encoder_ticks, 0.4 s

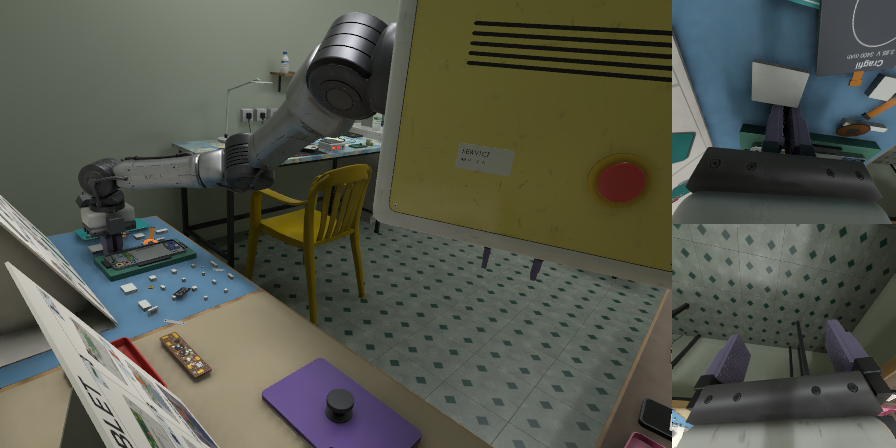R joints 81 18 -116 99 -104 64 -94, 448 -35 908, 0 0 -100, 0 -100 0, 94. L joints 42 42 117 60 -56 -81 -43, 103 810 862, 0 0 -100, 94 -34 0, 7. Torso joints 445. Base. Camera -499 28 1310, 87 34 -37, 40 -91 9
2969,2248,732,3170,863,2773,982,94,2528,2526,3374,2732,1407,1122,1560,7,445,0,0,2048

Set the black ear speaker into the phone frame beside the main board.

2969,2250,732,3172,862,2774,983,94,2557,2505,3348,2831,1406,1073,1507,7,445,0,0,2048
